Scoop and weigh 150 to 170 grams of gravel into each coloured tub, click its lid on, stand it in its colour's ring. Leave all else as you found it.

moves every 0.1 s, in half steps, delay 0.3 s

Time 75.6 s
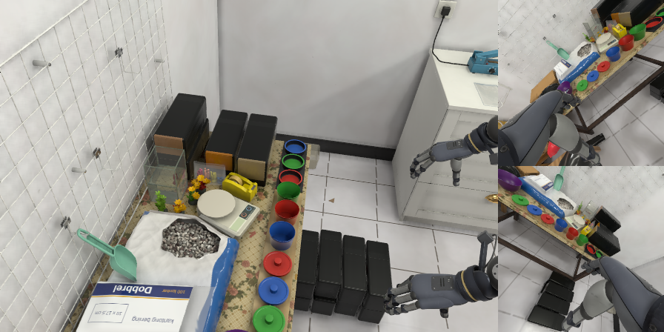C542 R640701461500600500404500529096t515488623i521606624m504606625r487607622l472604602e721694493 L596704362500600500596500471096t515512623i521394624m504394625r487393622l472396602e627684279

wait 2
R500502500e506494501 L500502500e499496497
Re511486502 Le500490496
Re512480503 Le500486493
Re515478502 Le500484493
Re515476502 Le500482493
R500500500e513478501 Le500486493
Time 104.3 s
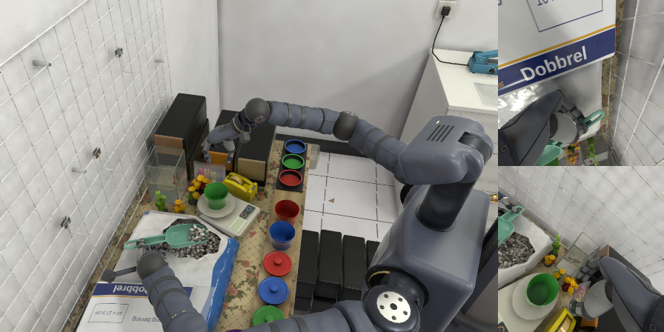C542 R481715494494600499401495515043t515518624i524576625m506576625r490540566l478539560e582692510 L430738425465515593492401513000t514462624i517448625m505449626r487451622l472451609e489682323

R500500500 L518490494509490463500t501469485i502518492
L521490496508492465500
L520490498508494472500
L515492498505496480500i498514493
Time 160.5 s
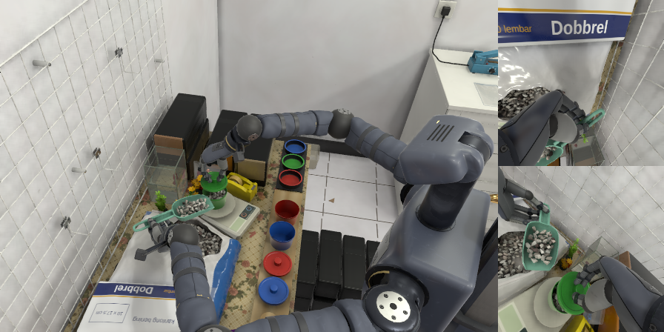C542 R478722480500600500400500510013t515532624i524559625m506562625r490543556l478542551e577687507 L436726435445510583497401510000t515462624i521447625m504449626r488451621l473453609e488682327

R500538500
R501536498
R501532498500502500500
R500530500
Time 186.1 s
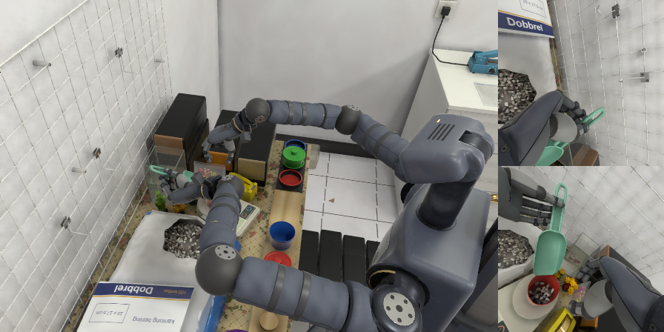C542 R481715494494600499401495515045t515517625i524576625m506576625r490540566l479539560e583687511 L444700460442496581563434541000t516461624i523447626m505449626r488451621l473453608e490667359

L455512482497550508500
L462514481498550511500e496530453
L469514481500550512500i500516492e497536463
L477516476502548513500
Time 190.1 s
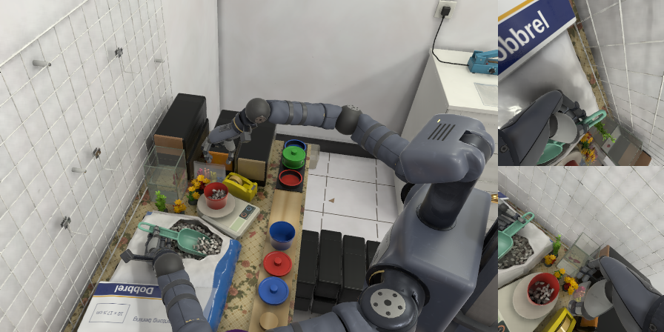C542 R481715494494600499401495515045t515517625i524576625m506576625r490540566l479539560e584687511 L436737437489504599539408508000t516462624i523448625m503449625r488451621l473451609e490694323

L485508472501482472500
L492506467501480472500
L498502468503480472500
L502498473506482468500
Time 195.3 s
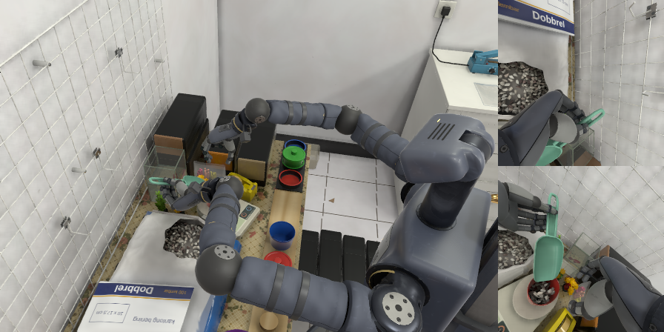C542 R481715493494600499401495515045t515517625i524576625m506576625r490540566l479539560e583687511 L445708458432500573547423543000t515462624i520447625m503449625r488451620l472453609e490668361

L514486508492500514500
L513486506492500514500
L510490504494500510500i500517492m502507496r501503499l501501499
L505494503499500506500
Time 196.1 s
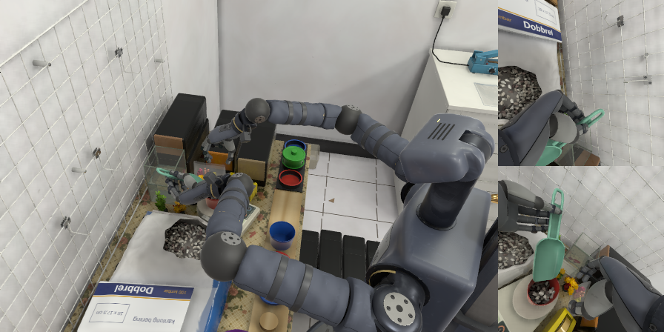C542 R481715493494600499401495515045t515517625i524576625m506576625r490540566l479539560e583687511 L449703460432496573558435550000t514462624i518447625m505449625r488451621l472453608e492666366

L495494497502504501500
L485488493502510501500
L468486483501522503500t500472487i502518491m500508496r500503498
L457490474501534506500
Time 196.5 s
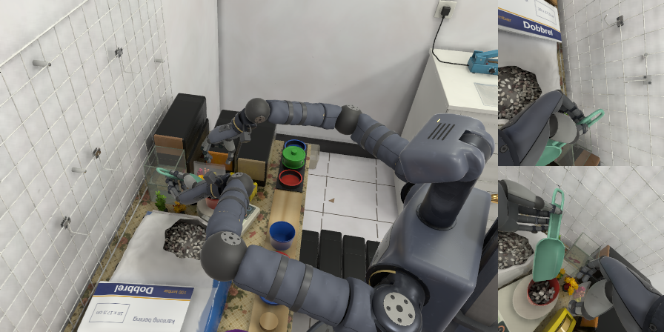C542 R481715494494600499401495515045t515517625i524576625m506576625r490540566l479539560e583687511 L448702460433495574559435549000t514462624i518447625m505449625r488451621l472453608e491666366

L452500463501542506500
L451510458500548504500i500516492
L453522462498548503500e492538403
L452526463498546503500e495568410
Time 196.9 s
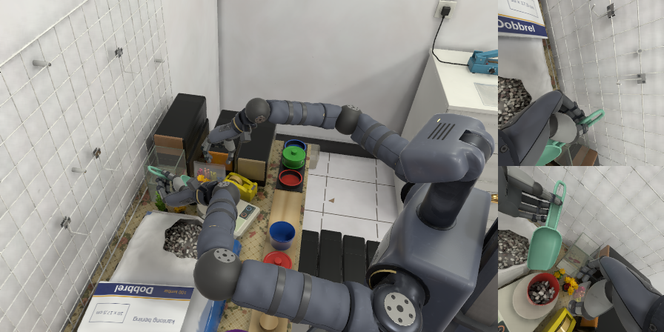C542 R481715493494600499401495515045t515517625i524576625m506576625r490540566l479539560e583687511 L441700456451493587570437534000t514462624i520448625m504449625r488450620l472452609e489666351

L447534465498544503500t500472487i498515493l502502499e498572431
L440544463499544502500e501548461
L452552471500534500500e500530488
L471558482500520500500i503519491r500502499e498532503
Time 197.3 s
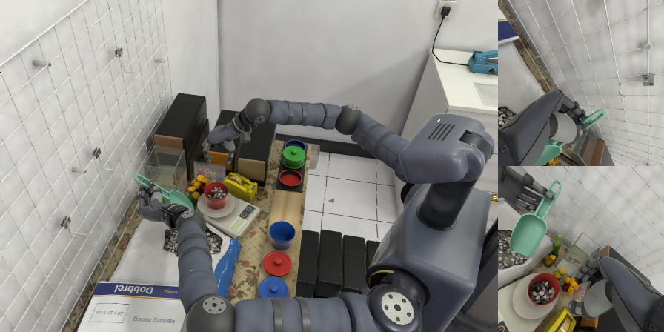C542 R481715493494600499401495515045t515517625i524576625m506576625r490540566l479539560e583687511 L433705450478493597578439513000t514462624i521447625m504449625r488450620l472452609e487673336

L490560494498510499500
L505554496
L517544496501500498500t501472487i500517492l501501500
L523540493e507550481
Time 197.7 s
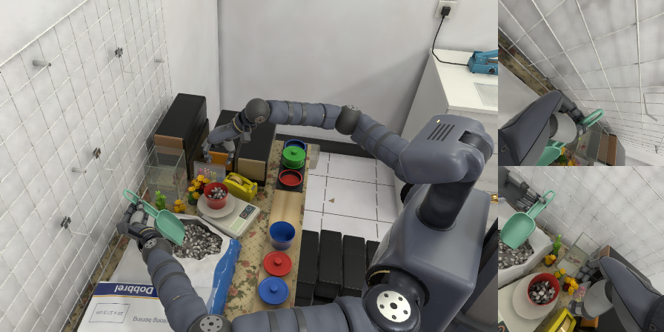C542 R481715494494600499401495515045t515517625i524576625m506576625r490540566l479539560e583687511 L425716444499494600579439497000t514461624i518447625m504449625r488451620l472453608e487682332

L526534492499500494500i498515493e507540481
L528532493498500492500i495512495
L532522494498500492500i496514494
R500500500 L536514492499500494500i500519492r501502499l500499500
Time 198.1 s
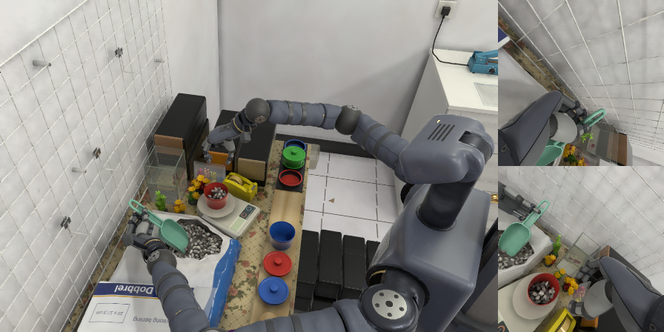C542 R481715493494600499401495515045t515517625i524576625m506576625r490540566l479539560e583687511 L430726443500494600577437496000t517462624i524447625m504450625r488451620l473453609e489693329

L540508489499500497500e512532472
L542504489499498497500e516542470
L541504487i501520490e518544471
L536504487501496498500e516536474
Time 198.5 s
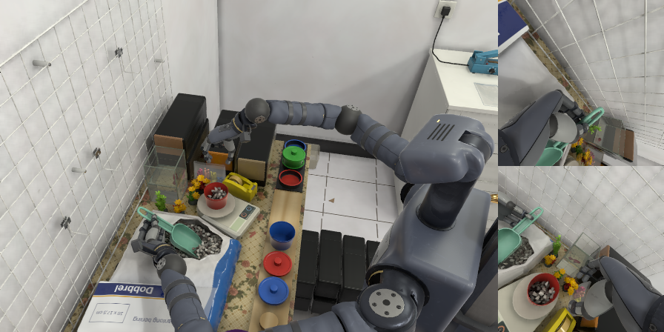C542 R481715493494600499401495515045t515517625i524576625m506576625r490540566l479539560e583687511 L437730442499495600574433497000t515461624i518446626m504449625r488452620l473453608e490698324

L527510491499496494500e509518485
L517518496497498489500t497471487i498517492r500501500
L504526500498500485500
L497532501495500481500t496471486i496515493
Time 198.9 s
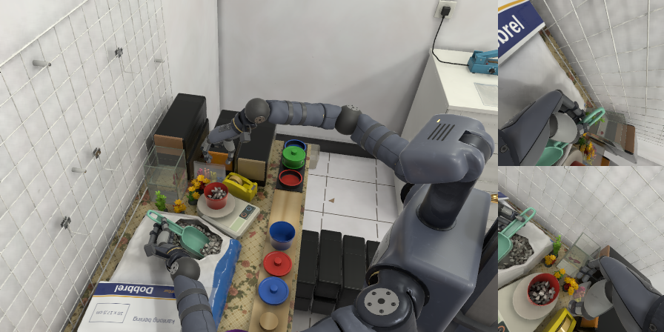C542 R481715493494600499401495515045t515517625i524576625m506576625r490540566l479539560e583687511 L444730439496495600572431500000t517461624i522447625m504449625r489452620l473452609e494705319

L494528501497500482500t493470485i492511495
L496522502498500487500t492471486m500505498r500503498l501501499
L496518502498502487500i495515493m500506497
L492514502498502487500t493473487i496517493
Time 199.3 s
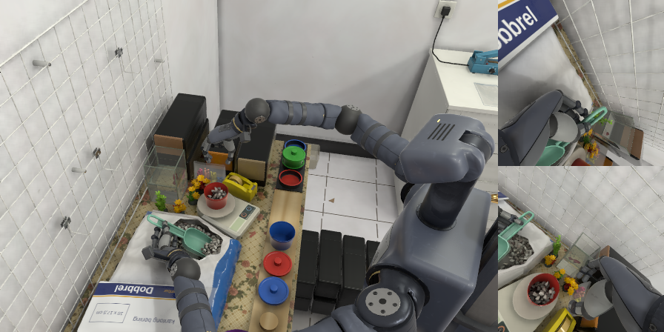C542 R481715493494600499401495515045t515517625i524576625m506576625r490540566l479539560e583687511 L444734439495498600564423501000t520462624i526447626m504450625r488452620l473452609e493702320

L485512502499498483500
L477510500499496478500e488448523
L470508495499494478500i494514493l502501500e490450524
L464506490500490481500e494476517
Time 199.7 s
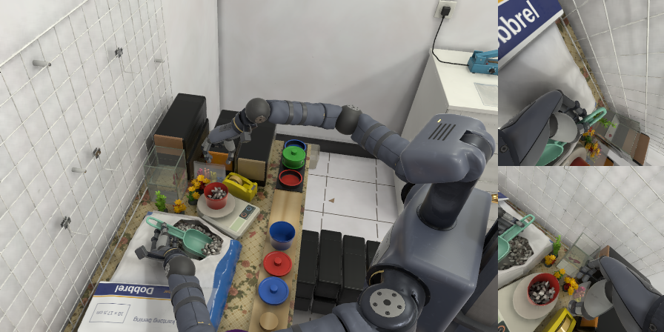C542 R481714493494600499401494515045t515517625i524576625m506576625r490540566l479539560e583687511 L442736439496500600556417503000t518461624i525447626m503449626r488451620l473452608e490696322

L468508483501488479500e499490506
L473508479499486478500i498515493r501506497e500496500
L477510476499484478500
L478512475499484476500
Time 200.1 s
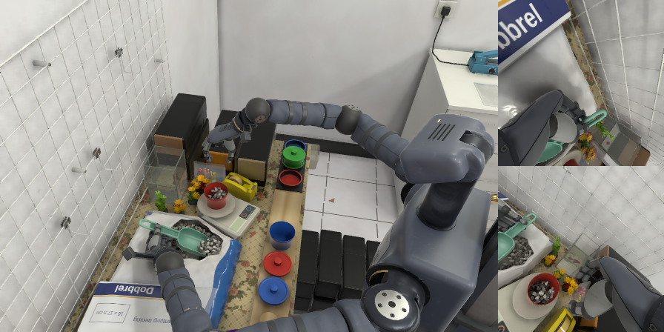C542 R481714494494600499401494515045t515517625i524576625m506576625r490540566l479539560e583687511 L437737438490502600542409506000t516461624i521448625m503449626r487450621l473450609e488687327

L480512471500482474500
L486510470501482475500
L492506467502482473500
L497504467503482472500
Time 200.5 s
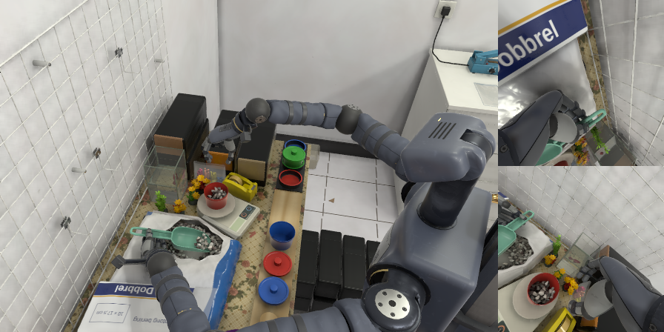C542 R481715494494600499401494515045t515517625i524576625m506576625r490540566l479539560e584686511 L432738434480505598525404510000t516462624i522447625m503449626r487451621l473451609e489686326

L502500471505482470500r502507497
L505496477506484468500
L509490485508486465500
L512488488509488463500
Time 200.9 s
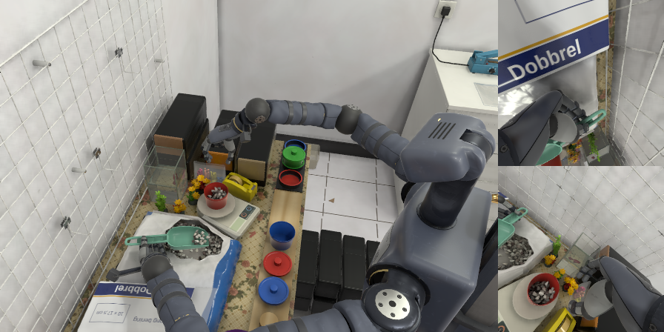C542 R481715493494600499401495515045t515517625i524576625m506576625r490540566l479539560e583686511 L431738427467509594501400510000t516462624i522447625m503449626r487451621l473451609e490685322

L517488492509490463500
L522488495509490463500
L521488496508492468500
L517490499509494475500
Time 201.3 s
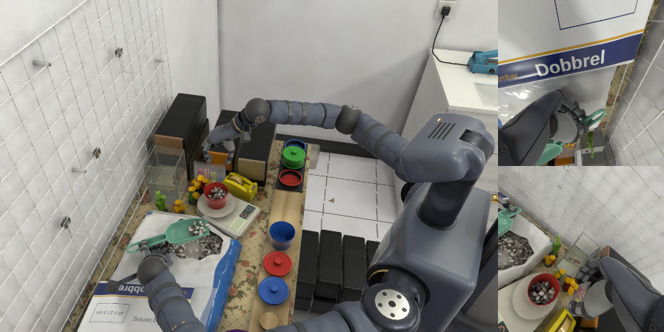C542 R481715493494600499401495515045t515517625i524576625m506576625r490540566l479539560e583686511 L433737424462513591474403503000t516461624i522447625m503449626r488451621l473451609e490686319

L512494500504496486500
hold
L500494507497498505500
L496488514495496516500
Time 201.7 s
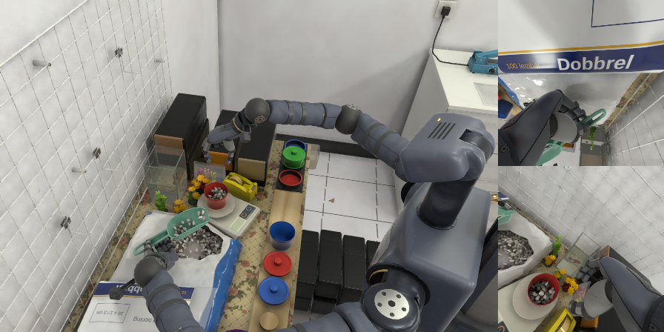C542 R481715493494600499401495515045t515517625i524576625m506576625r490540566l479539560e583686511 L437735424460515590457410496000t516461624i522447625m503449626r488451621l474451609e491686318

L496480526490492527500
L497476531486488534500
L501472536485488535500
L504472535485488535500
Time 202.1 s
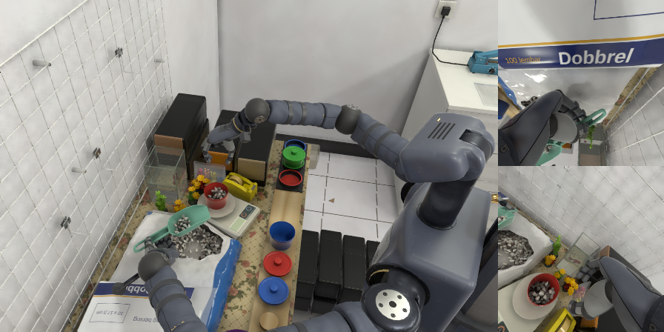C542 R481715493494600499401495515045t515517625i524576625m506576625r490540566l479539560e583686511 L436733426455515588467406499000t516461624i522447625m503449626r488451621l474451609e490681320

L505476529488490530500e500450542
L505482519492494521500r501508496l501502499e500472531
L503490511496496510500e499490516
hold
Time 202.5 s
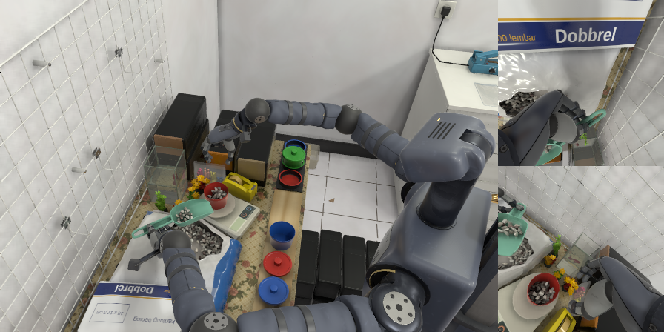C542 R481715494494600499401495515045t515517625i524576625m506576625r490540566l479539560e583687511 L436727434445511583491401507000t516461624i522447625m503449626r488451621l474451609e489669329

hold
L501500498500500500500
Lr502508495
hold
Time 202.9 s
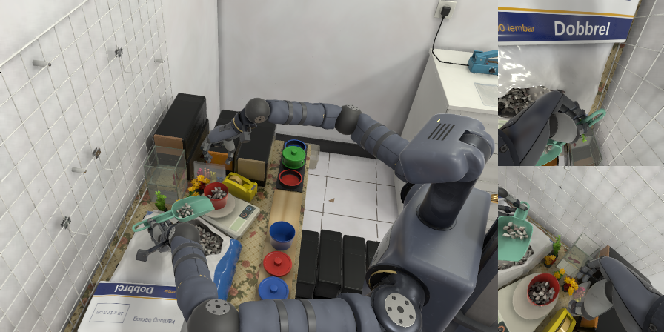C542 R481714493494600499401495515045t515517625i524576625m506576625r490540566l479539560e583687511 L436726435443510582496400509000t516462624i522447625m503449626r488451621l473452609e489667331

L500500500
hold
Lr501507496
hold
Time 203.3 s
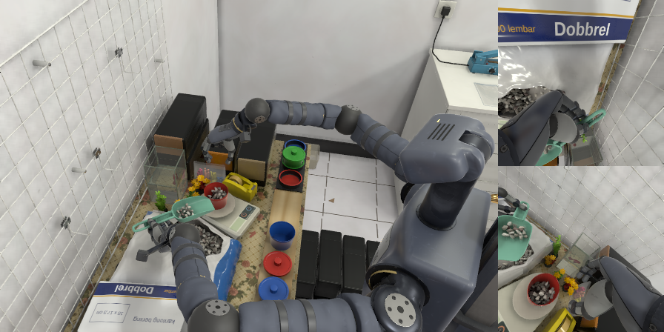C542 R481715493494600499401495515045t515517625i524576625m506576625r490540566l479539560e583687511 L436726435443510582496400509000t516462624i522447625m503449626r488451620l473452608e489667331

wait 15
Li498517492
hold
hold
Li503515494l499500500
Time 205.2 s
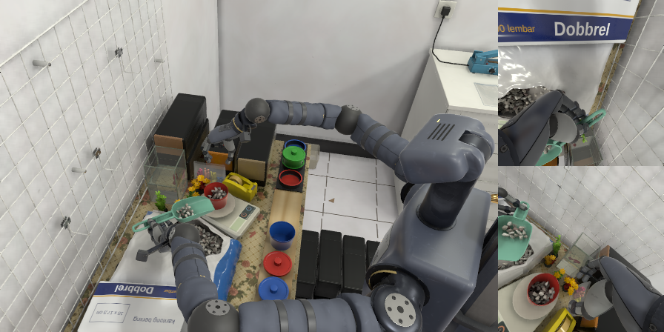C542 R481715493494600499401495515045t515517625i524576625m506576625r490540566l479539560e583687511 L436726435443510582496400509000t516461624i522447625m503449626r488451620l473452608e489668331

hold
hold
Li502516493l500501500
hold
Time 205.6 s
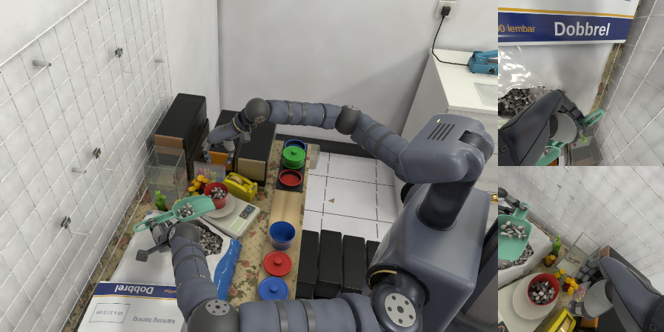C542 R481715493494600499401495515045t515517625i524576625m506576625r490540566l479539560e583687511 L436726435443510582496400509000t513461624i516447625m503449626r488451620l473452608e489668331

hold
hold
hold
Lr501506496l499500500
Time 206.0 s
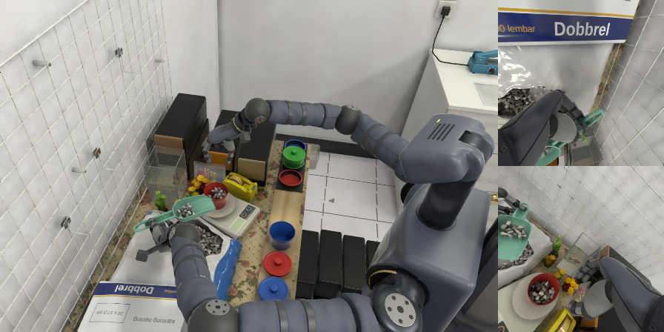C542 R481715493494600499401495515045t515517625i524576625m506576625r490540566l479539560e583687511 L436726435443510582496400509000t513461624i516447625m503449626r488451620l473453609e489668331

hold
hold
hold
hold
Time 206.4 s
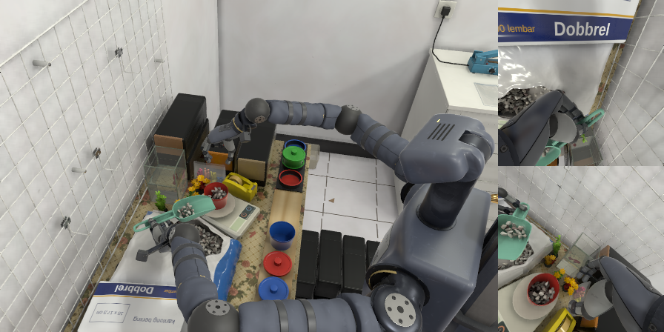C542 R481715493494600499401495515045t515517625i524576625m506576625r490540566l479539560e583687511 L436726435443510582496400509000t513461624i516447625m503449626r488451620l472453609e489668331

Li503517492r500505497l499501500
hold
hold
Li500515493
hold
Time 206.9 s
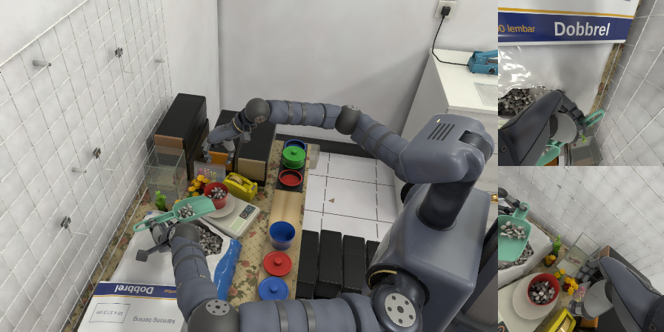C542 R481715493494600499401495515045t515517625i524576625m506576625r490540566l479539560e583687511 L436726435443510582496400509000t513461624i519447625m503449626r488450620l472452609e489668331

hold
hold
Li503517493
hold
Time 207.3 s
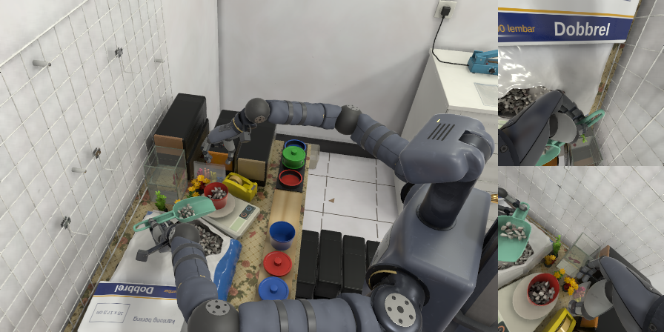C542 R481715493494600499401495515045t515517625i524576625m506576625r490540566l479539560e583687511 L436726435443510582496400509000t513461624i516447625m503449626r487450619l471452609e489668331

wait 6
Lt500473487i503517492
hold
hold
Li501515493
L501498503
L501496510499498502500
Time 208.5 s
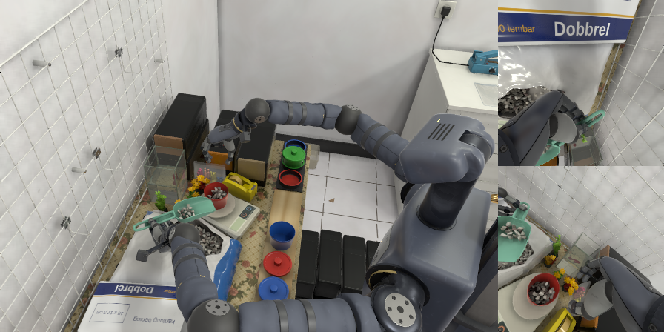C542 R481715493494600499401495515045t515517625i524576625m506576625r490540566l479539560e583687511 L436726435443510582496400509000t513461624i519447625m503449626r487450619l471452609e489668331

L502492520497494505500t500472487i497512494m501506497l500503499
L504488535495492509500
L504484547494490510500
L506482555493488512500i499515493r501505497
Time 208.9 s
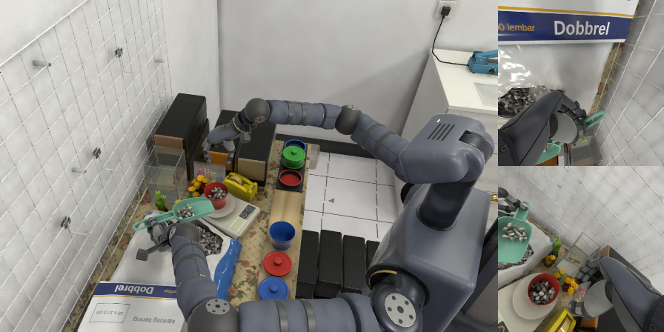C542 R481715493494600499401495515045t515517625i524576625m506576625r490540566l479539560e583687511 L436726436443510581496401509000t514462624i523448625m503449626r487450620l472451609e489667332

L506482555492488514500
L508480552489490517500e506486570
L510478541487492520500
L513474529485494524500
